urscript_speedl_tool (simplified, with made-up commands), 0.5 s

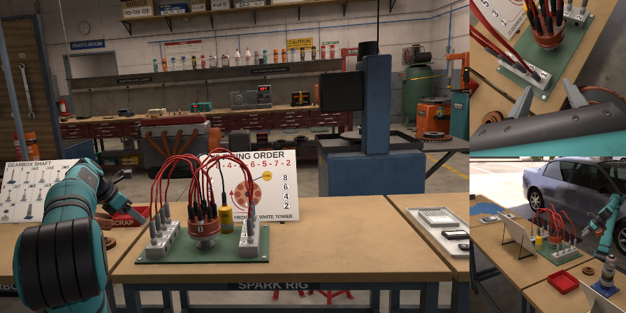R -347 429 1088, 51 78 36, 58 0 -81, 60. Base. Camera 598, -2 22 97, 100 7 0

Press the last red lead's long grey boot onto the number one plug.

speedl(in_tool([-0.002, 0.107, -0.047, 0.13, -0.10, -0.18]), a=5)
rq_move(116)
set_base([0.000, 0.000, 0.000])
